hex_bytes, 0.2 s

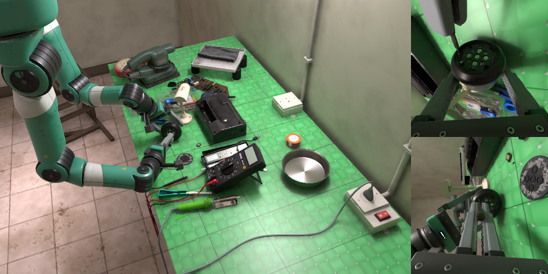R -167 851 925, 24 23 94, -13 97 -21, 5. L -174 888 1022, 39 86 32, -90 44 -7, 69. Base. Camera 923, -4 68 74, 100 5 0

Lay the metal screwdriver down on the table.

8057E58016CB7FFD3BFFF800800800800800800412800800800
